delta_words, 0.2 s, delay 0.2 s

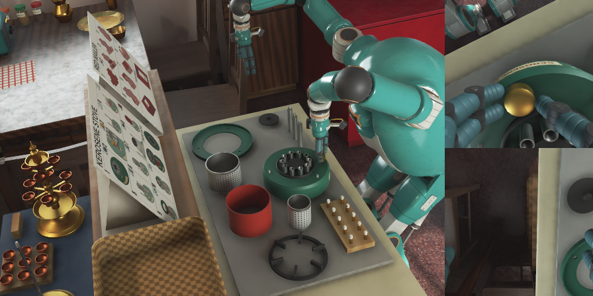R -23 1045 1935, 0 100 0, 26 0 -97, 126, tips 0 -75 146, 12 74 147, -12 74 147. L 200 1147 1459, 1 100 0, -25 0 -97, 31, tips 0 25 146, 12 -23 147, -12 -23 147. Base. Camera 1245, -6 60 80, 99 11 0

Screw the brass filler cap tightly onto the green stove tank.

L right 0 close 20t500494498i500508499m500509498 B500500500
